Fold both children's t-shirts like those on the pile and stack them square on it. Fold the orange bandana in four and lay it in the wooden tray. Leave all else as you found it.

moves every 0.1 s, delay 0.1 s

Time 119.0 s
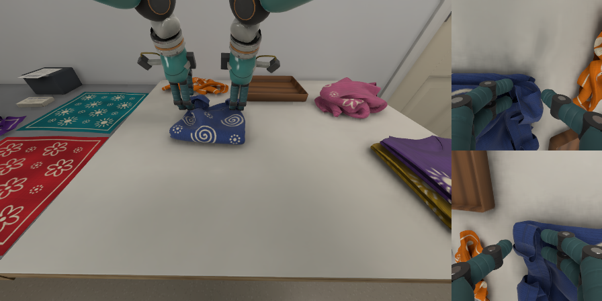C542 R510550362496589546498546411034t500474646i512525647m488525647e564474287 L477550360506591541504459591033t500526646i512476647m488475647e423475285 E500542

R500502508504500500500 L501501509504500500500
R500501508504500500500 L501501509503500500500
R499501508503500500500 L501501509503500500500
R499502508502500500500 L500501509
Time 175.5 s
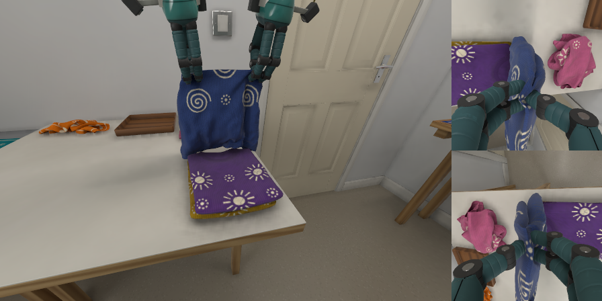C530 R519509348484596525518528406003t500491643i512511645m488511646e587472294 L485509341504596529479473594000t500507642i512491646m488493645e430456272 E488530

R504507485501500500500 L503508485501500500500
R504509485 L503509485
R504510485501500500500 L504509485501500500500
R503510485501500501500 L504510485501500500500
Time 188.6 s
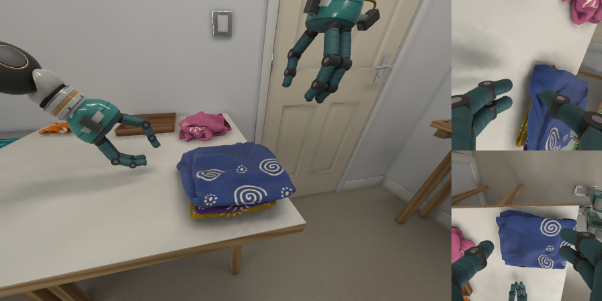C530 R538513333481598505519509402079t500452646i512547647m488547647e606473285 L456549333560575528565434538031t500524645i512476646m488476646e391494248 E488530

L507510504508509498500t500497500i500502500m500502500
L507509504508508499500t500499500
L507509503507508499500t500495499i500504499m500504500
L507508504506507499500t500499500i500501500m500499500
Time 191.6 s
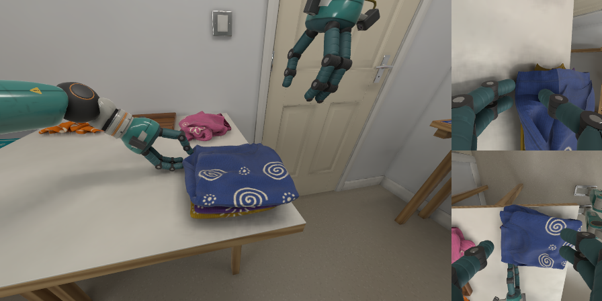C530 R538513333481598505519509402079t500452646i512547647m488547647e606473285 L474557341570566527567426508028t500523646i512478646m488476647e408505256 E488530

Lm500502500
hold
Lt500499499
L499501500t500494498i500503499m500504499
L499502500t500488496i500508498m500508497
L499503500t500481493i500514496m500515495
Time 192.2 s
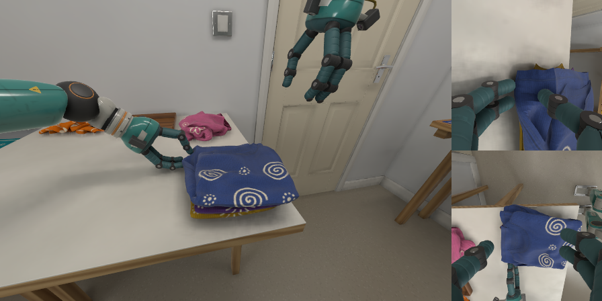C530 R538513333481598505519509402079t500452646i512547647m488547647e606473285 L474557341570566527567426508025t500521645i512479646m488479647e408505256 E488530

L499502499t500476488i500519492m500520492
L499502499t500481491i500517494m500517494
L498502500t500489495
L498502500t500493498i500506499m500509497
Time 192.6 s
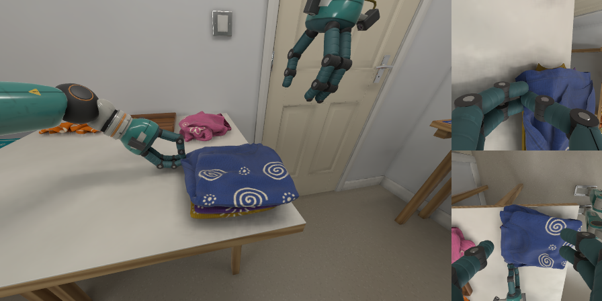C530 R538513333481598505519509402079t500452646i512547647m488547647e606473285 L474558341570566527567426508000t500502638i512496641m488492642e408506256 E488530

L498502500i500505499
L498502500m500510497
L499502499t500490495i500508497m500512495
L499502499t500488494i500509496m500514494
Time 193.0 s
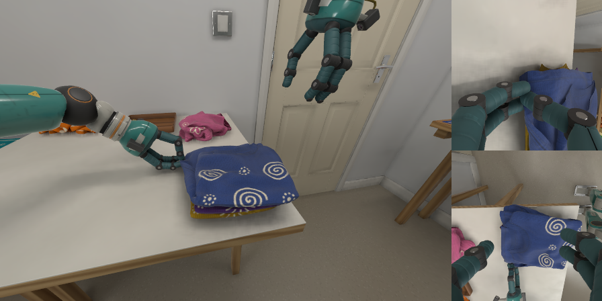C530 R538513333481598505519509402079t500452646i512547647m488547647e606473285 L473559341570566527567426508000t500502639i512496642m488492644e408506255 E488530

L498502500t500487493i500510496m500515494
L498502500t500486492i500510495m500516493
L499502500t500485492i500511495m500517493
Lt500485491i500511494m500517492
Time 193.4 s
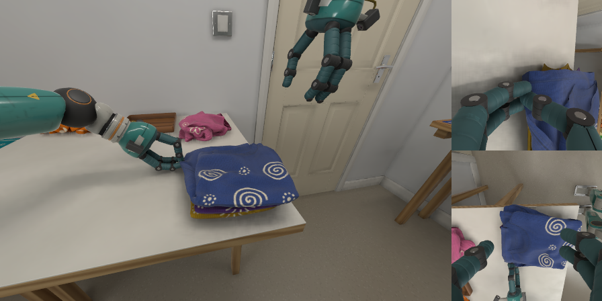C530 R538513333481598505519509402079t500452646i512547647m488547647e606473285 L472560341570566527567426508000t500501640i512497642m488492644e408506255 E488530

Lt500485491i500512494
Lt500484491m500518492
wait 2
L498498500t500484490i500513494m500519491
L496496500
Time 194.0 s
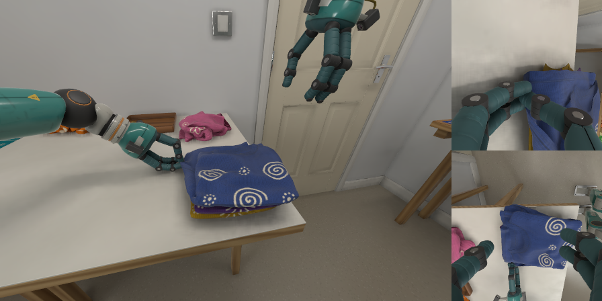C530 R538513333481598505519509402079t500452646i512547647m488547647e606473285 L472560341570566527567426508000t500500641i512497643m488492645e408506255 E488530

L495494500t500483489
L494494500i500513493
L493494500m500519490
L492493500
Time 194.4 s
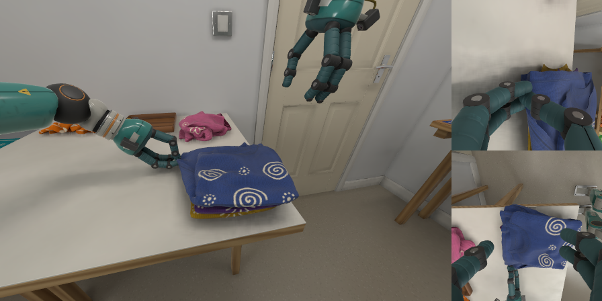C530 R538513333481598505519509402079t500452646i512547647m488547647e606473285 L469557341570566527567426508000t500500641i512498643m488493645e406505255 E488530

L491494500
L491495500
L491496499
L492497499
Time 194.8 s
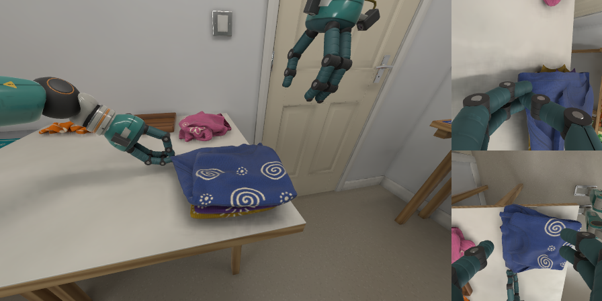C530 R538513333481598505519509402079t500452646i512547647m488547647e606473285 L466555341570566527567426508000t500500641i512498643m488493645e404504254 E488530

L493498499
L494499499
L496499500
hold
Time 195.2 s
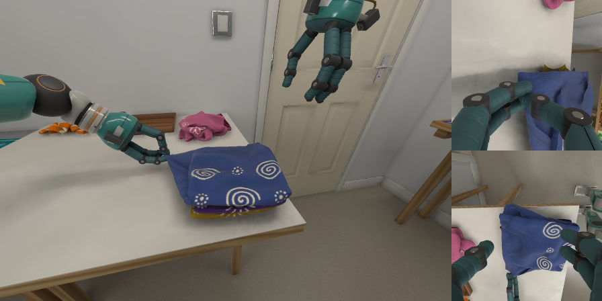C530 R538513333481598505519509402079t500452646i512547647m488547647e606473285 L463554340570566527567426508000t500500641i512498643m488493645e402503253 E488530

hold
hold
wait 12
L501498500500499503500
L502495501500499506500
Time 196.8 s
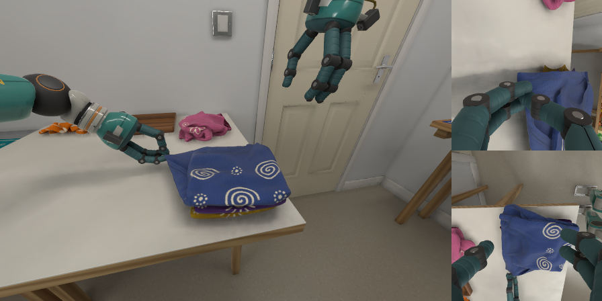C530 R538513333481598505519509402079t500452646i512547647m488547647e606473285 L463554340570566527567426508000t500500641i512498643m488493645e402503253 E488530

L503493502499499507500
L504494502498499507500
L505494502499500508500
L504494502499500508500
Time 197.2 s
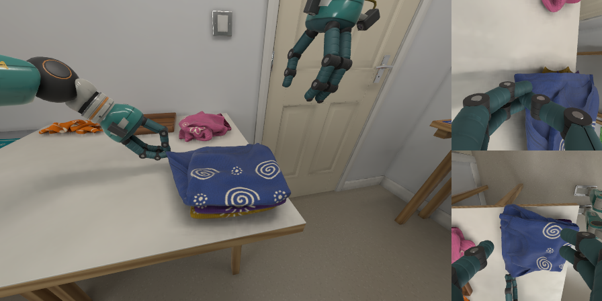C530 R538513333481598505519509402079t500452646i512547647m488547647e606473285 L465551341560575527576435510000t500500641i512498643m488493645e402497256 E488530

L504493502499499508500
L505493502499499509500
L506494502498499510500
L507494502498498511500
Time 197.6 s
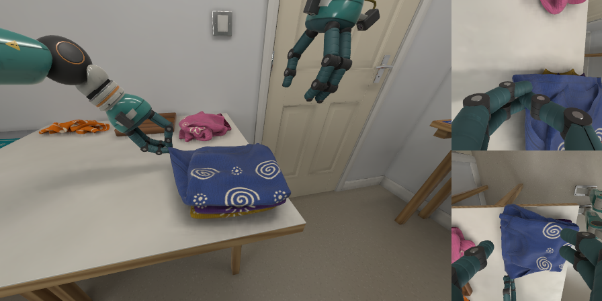C530 R538513333481598505519509402079t500452646i512547647m488547647e606473285 L466549342551582527583445512000t500500641i512498643m488493645e404492259 E488530

L507494503499498512500
L508495503500499512500
L509496503500499512500
L510496503500498513500
